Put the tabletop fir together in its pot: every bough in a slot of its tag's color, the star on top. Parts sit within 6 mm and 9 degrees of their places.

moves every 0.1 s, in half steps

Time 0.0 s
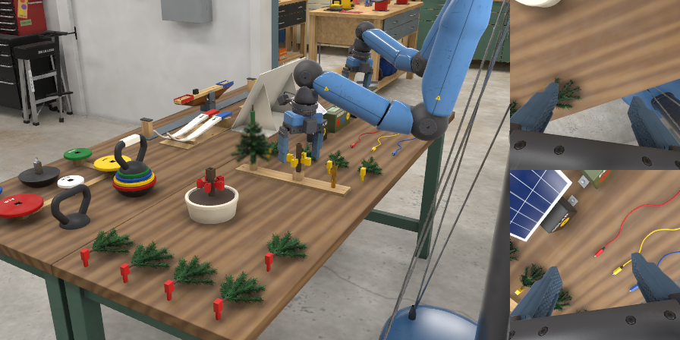C522 R594630773488599505591509541094e640588703 L526630595492600503590506544094e604596572

hold
B501503498
B503509494
B507518487
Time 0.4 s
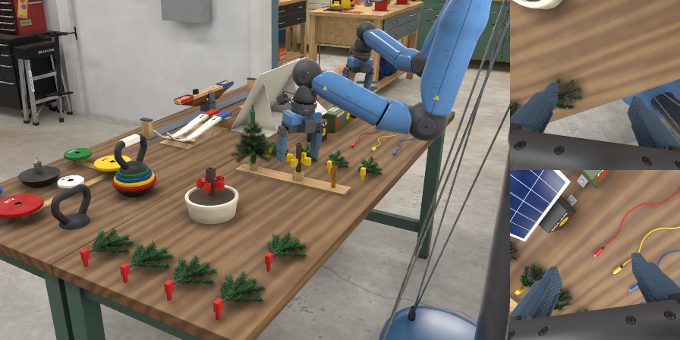C522 R595630772487599505591510540094e640588701 L525629596492600503590506543094e602596572

B510528481
B513536475
B516543470
B519549466
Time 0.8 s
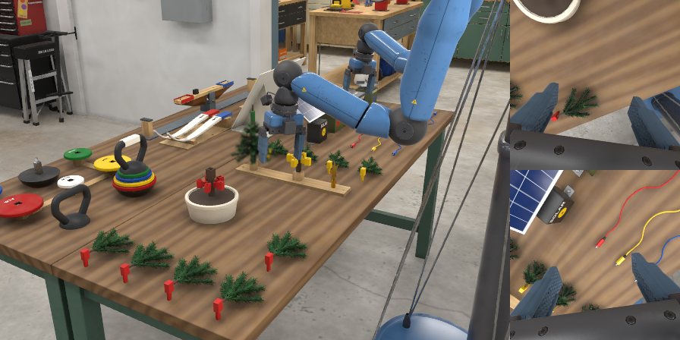C522 R595630764488599506594509532094e636588691 L511629593492600504594506535094e588596564

B521555462
B522558459
B523560457
B524561456
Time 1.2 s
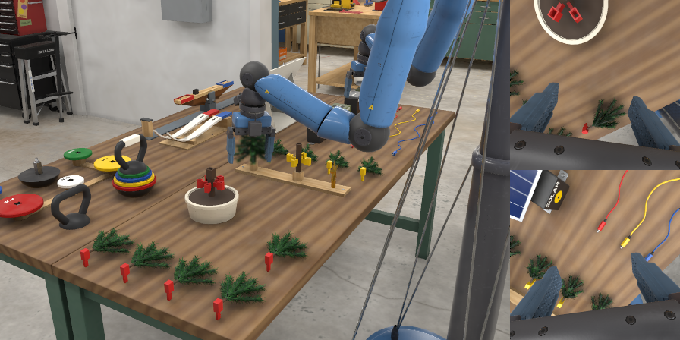C522 R595630753489599507597509521094e626588674 L492629593493600505597506524094e563596554

B524561456
B524560457
B522557459
B521554462
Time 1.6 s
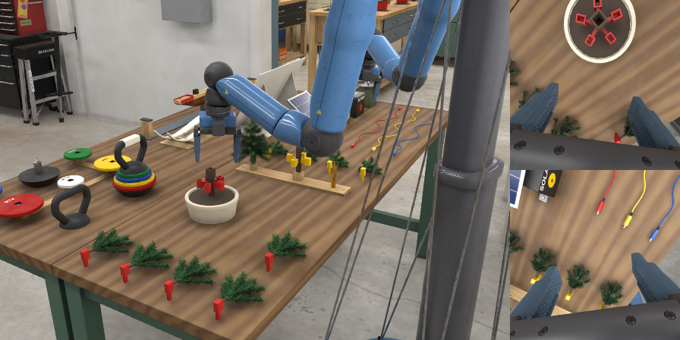C522 R593629738490599509599509507094e614588658 L468630596494600506599506509094e536596548

B518549465
B516542470
B513535475
B510527481
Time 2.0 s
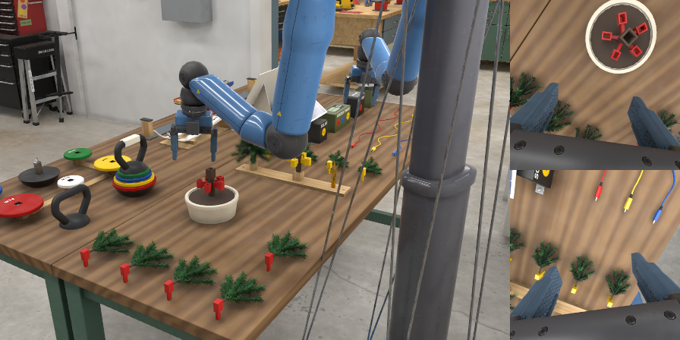C522 R591629730491599510600509498094e604588647 L453630599494600506600506501094e515596545

B506519486
B503509493
hold
hold
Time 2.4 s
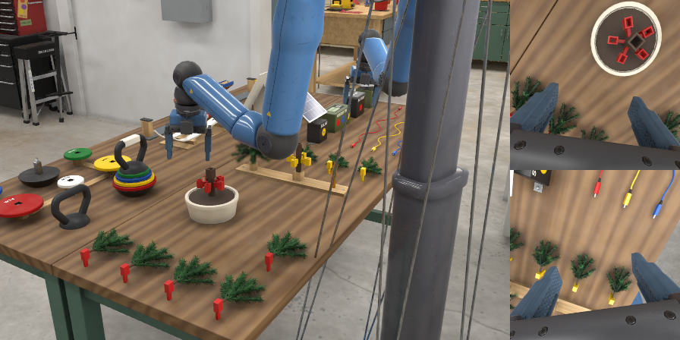C522 R591629728491599510600509496094e601588644 L450630600494600506600506499094e510596545

hold
hold
hold
hold
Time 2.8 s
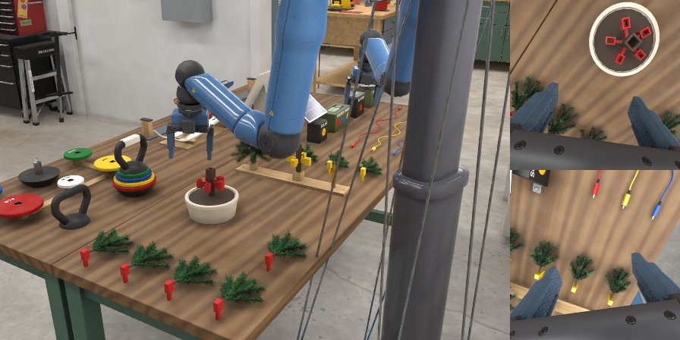C522 R592630729491599510599509496094e602588645 L452629600494600506600506499094e510596545

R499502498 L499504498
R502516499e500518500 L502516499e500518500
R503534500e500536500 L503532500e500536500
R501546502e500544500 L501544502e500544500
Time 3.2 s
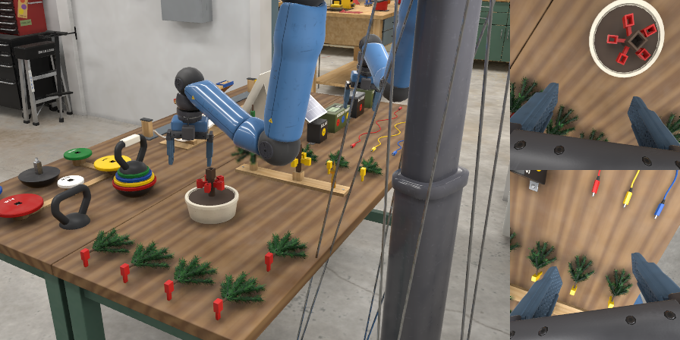C522 R591635728491599510599509496094e602592644 L451635600494600506600506499094e510600545

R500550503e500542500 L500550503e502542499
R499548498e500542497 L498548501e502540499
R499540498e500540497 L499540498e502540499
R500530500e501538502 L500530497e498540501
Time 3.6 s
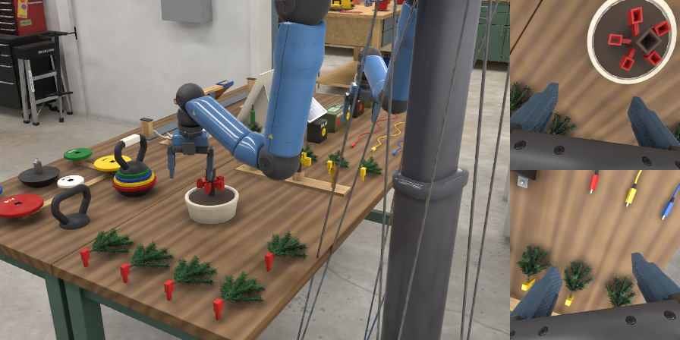C522 R591645728491599510599509496094e602601644 L451644600494600506600506499094e511609544

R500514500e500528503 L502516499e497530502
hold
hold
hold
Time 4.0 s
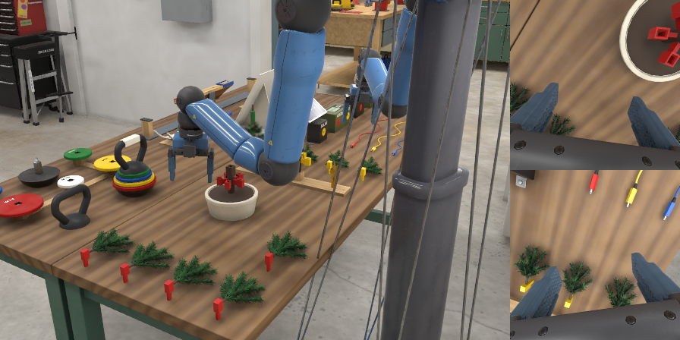C522 R591646729491599510599509496094e602605645 L451646600494600506600506499094e510613545

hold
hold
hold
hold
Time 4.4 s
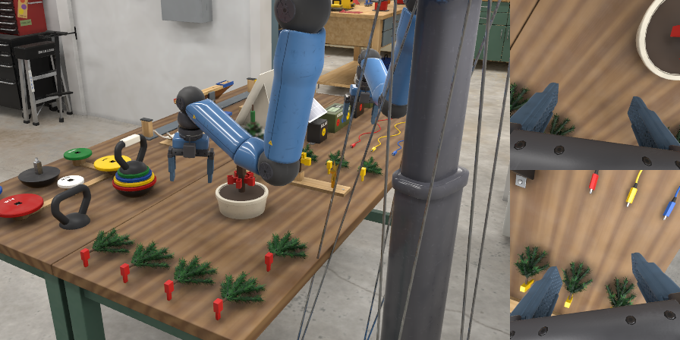C522 R591646728491599510599509496094e602605645 L451646600494600506600506499094e510613545

hold
L493502490503512510460
L485504479504528522460
R502500499 L478504467501544529460
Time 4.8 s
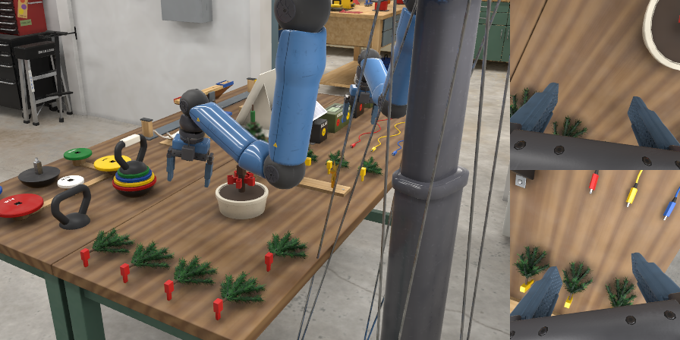C522 R591647729491599510599509496094e602605645 L450647598487599509598514489094e514614542

L474504457499556533500
L472506451494564532500
L471508447487568530460
L471510447482570523471
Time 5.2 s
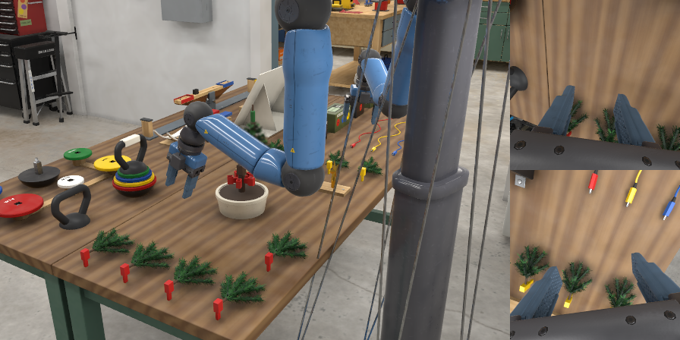C522 R591647728491599510599509496094e602605644 L443649586469594516572534439047e523614533

L471512447480572520500
L471512447479572518500
L472512449477572517500
L472512449477572517500
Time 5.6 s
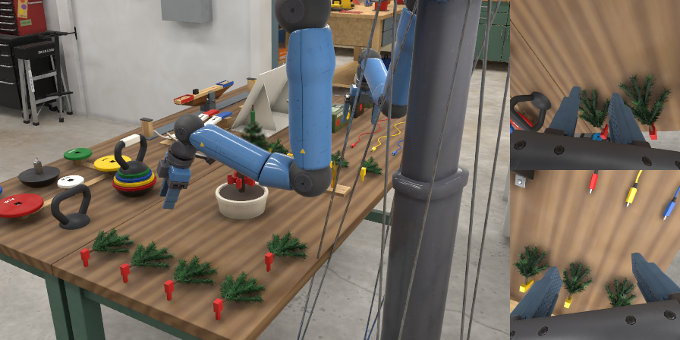C522 R591647728491599510599509496094e602605644 L436651574466592519523528407039e527614532

L474512447477574517500
L474514447478574514500
L472514449479572515500
L472510449481574514500
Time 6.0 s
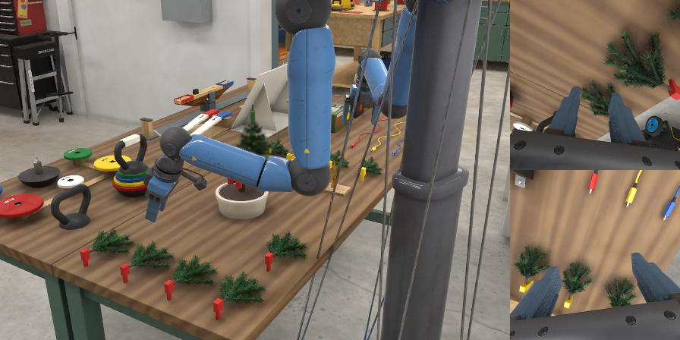C522 R591647728491599510599509496094e602605644 L431654564467591523473514405039e527614533

L472510446481574514500
L474510445482574513500
L474510445484576512500
L474510445486576508500
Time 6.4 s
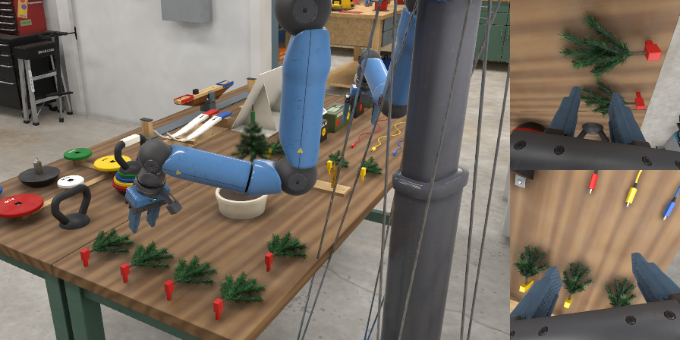C522 R591647728491599510599509496094e602605644 L425656552473592529424498435039e520614534

L474510445488576507500
L475512446491576504500
L479516448493576500500
L481520454495578496500
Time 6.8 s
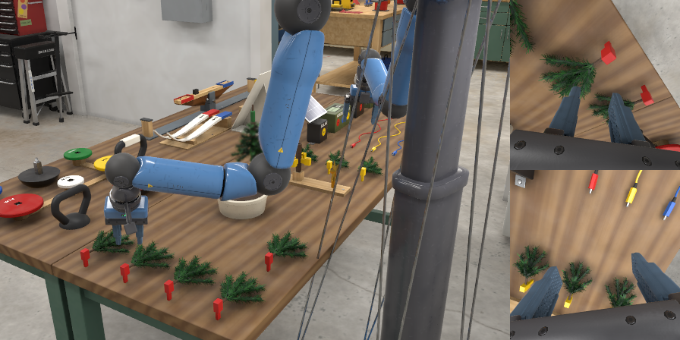C522 R591647728491599510599509496094e602605644 L419660539492593535400494495039e504613532

L485524459496576495500
L489528468496568495500
L492528476498560494500
L497522485498542494500
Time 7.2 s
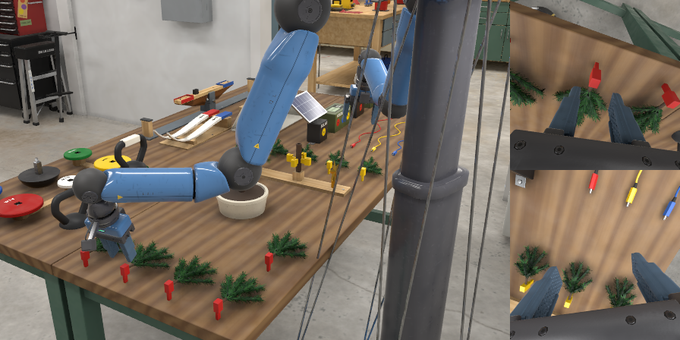C522 R591647728491599510599509496094e602605644 L417666532512594533408498540039e488608528

L500514493496526495500
hold
L500502500498504501500
hold
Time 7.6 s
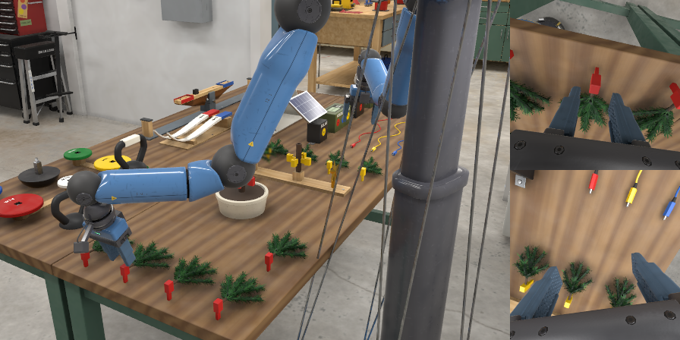C522 R591647728491599510599509496094e602605644 L416668531517594529414500551039e485606528

hold
hold
L504518502500498500500
L506538505500496500486
L505542504
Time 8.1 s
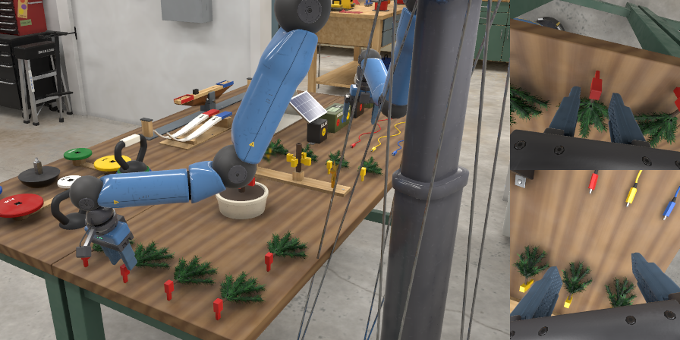C522 R591647728491599510599509496094e602605644 L417672532517594530413500550039e485607528

L501534502500500500461
L500518500
L500506500
hold
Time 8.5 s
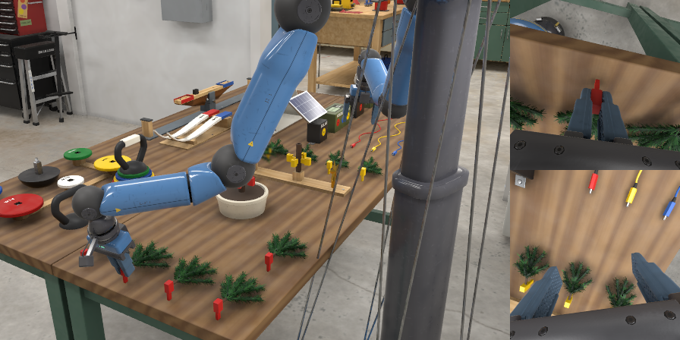C522 R591647728491599510599509496094e602605644 L417677532517594530413500550013e485606528

hold
hold
hold
L500496500
L501490502
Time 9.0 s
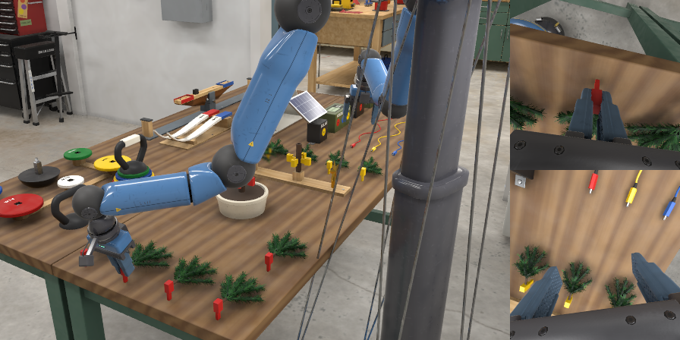C522 R591647728491599510599509496094e602605644 L417676532517594529413500550013e485607528

L506470508502498503500
L515452521504492505500
L535452551504484505500
L558460582502478506500
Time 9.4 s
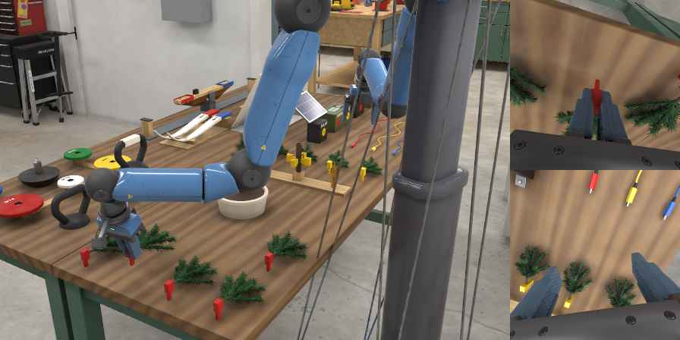C522 R591646728491599510599509496094e602605644 L423667540511594532409496542013e493610531

L567466597502474506500
L566470603504472505500
L566472606504472502500
L562472608503472500500
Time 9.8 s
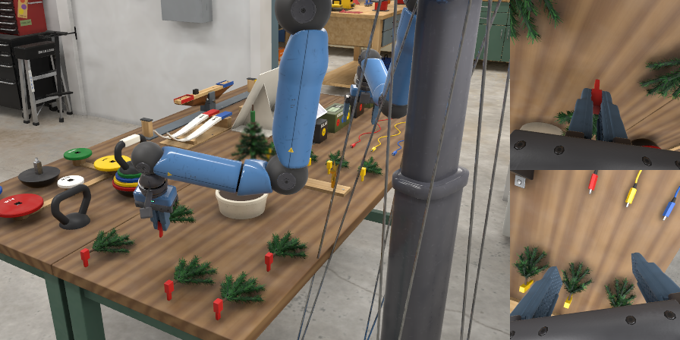C522 R591647729491599510599509496094e602605644 L436661560501594534403493524013e514614535

L558470609504472499500
L555468608506472498500
L554468610506472498500
L552466614506472498500
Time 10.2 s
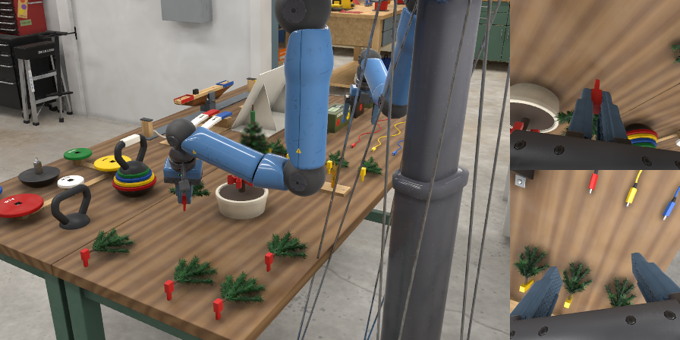C522 R591647728491599510599509496094e602605644 L448654584494593535400493503013e524614533

L550466612504474499500
L550466612503476498500
L553468612505476496500
L559472610505476496500
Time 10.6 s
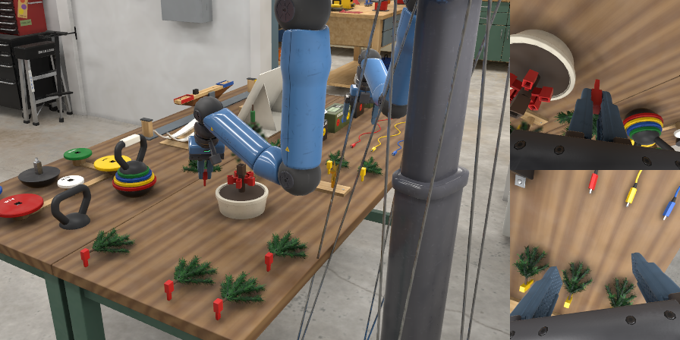C522 R591647728491599510599509496094e602605644 L461646612488593535402494481013e522614534

L564476607505478496500
L570480602504480495500
L574486587500482493500
L571494569497484492500
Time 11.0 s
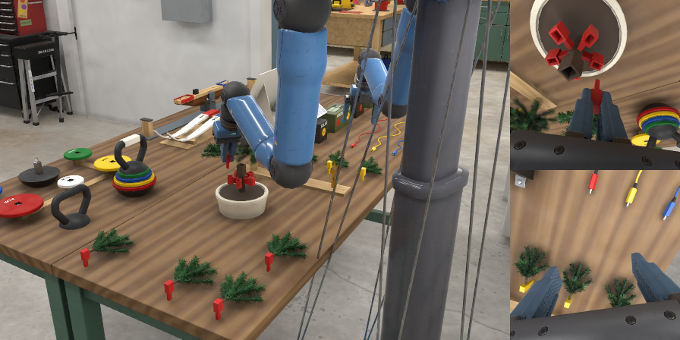C522 R591647728491599510599509496094e602605644 L475643630486593534405497467013e517614543

L547504543497490492500
L522514516498496494500
L508512504
hold
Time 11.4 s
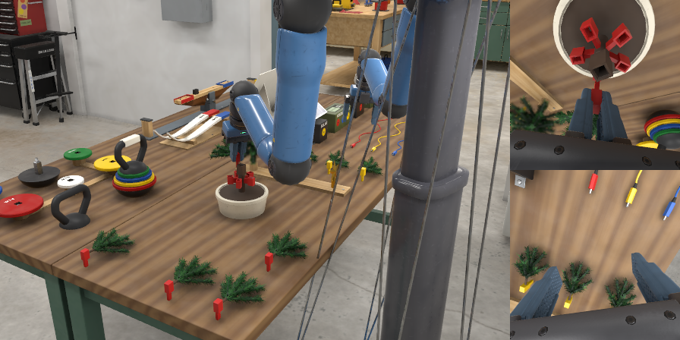C522 R591647728491599510599509496094e602605644 L482645636488594532407500463013e517614546

hold
hold
hold
hold
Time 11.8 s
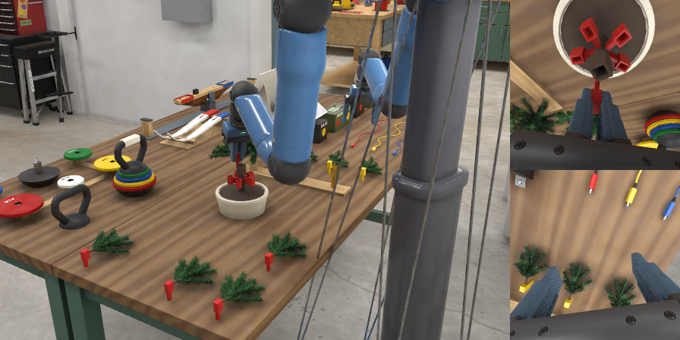C522 R591647728491599510599509496094e602605644 L482645636488594532407500463013e517614546

hold
L502498499
hold
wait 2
L498502501500498500500
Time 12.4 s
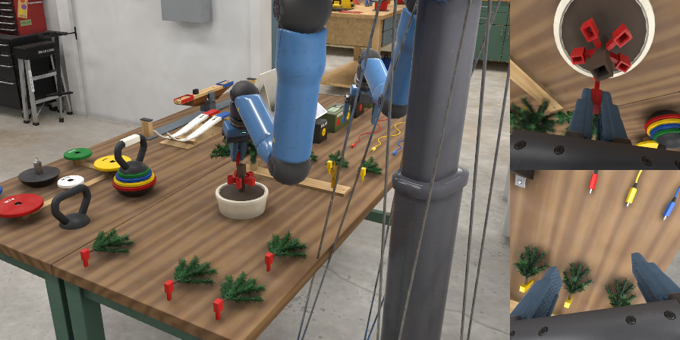C522 R591647728491599510599509496094e602605644 L482645636488594532407500463013e517614546

L498506501501494502500
L498510501501492502500
L498510501
L500510500
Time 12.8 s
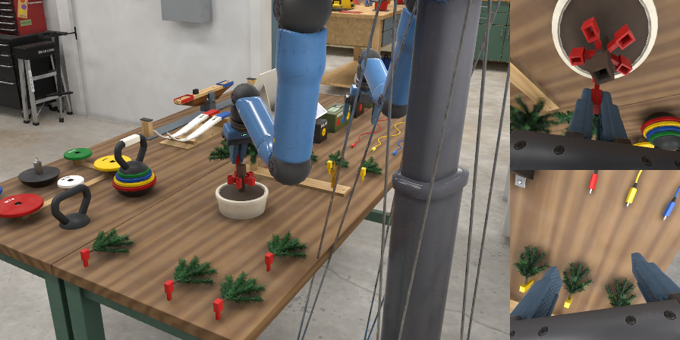C522 R591647728491599510599509496094e602605644 L482647636486594531409500459013e517614546

L500510500
L500510500
L500508500
L502508499
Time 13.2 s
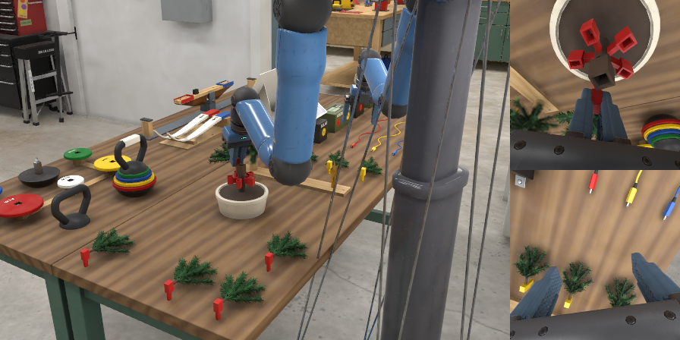C522 R591647728491599510599509496094e602605644 L481649637486594532409500459013e517614546

L502510499
L500510500
L500510500
L500510500
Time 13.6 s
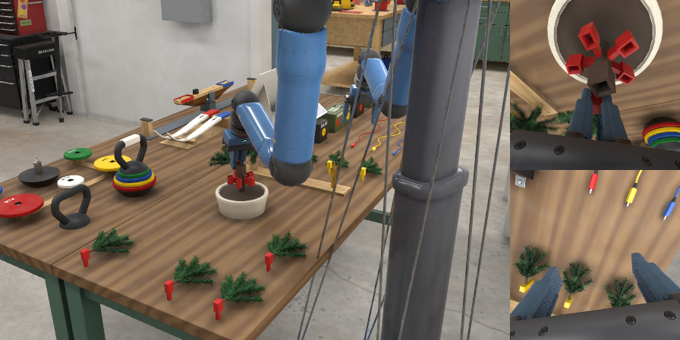C522 R591647728491599510599509496094e602605644 L482652636486594531409500459013e517614545

L500508500
L500508500
L500510500
L500508500
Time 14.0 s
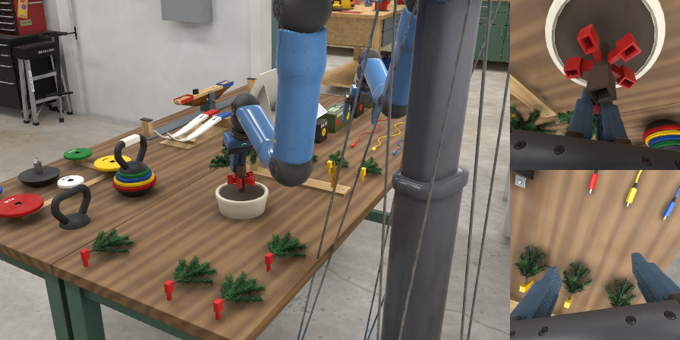C522 R591647728491599510599509496094e602605644 L482654637486594532409500459013e518614545

hold
hold
L500500500
hold
hold
